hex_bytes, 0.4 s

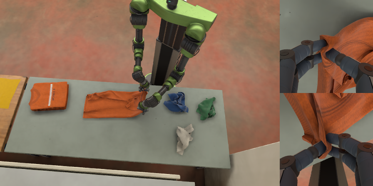R 66 1671 772, 0 100 0, -88 0 47, 0, tips 0 -5 141, 12 7 144, -12 7 144. L 54 1671 572, 0 100 0, -99 0 10, 0, tips 0 6 142, 12 -9 145, -12 -8 145. Base. Camera 2599, 1 91 40, 100 -2 0

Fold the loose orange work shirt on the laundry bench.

8E599F5757FE7F8881FFF8008008008008008008008008008229D4576800800800FFF800800800800800800800800800800800800
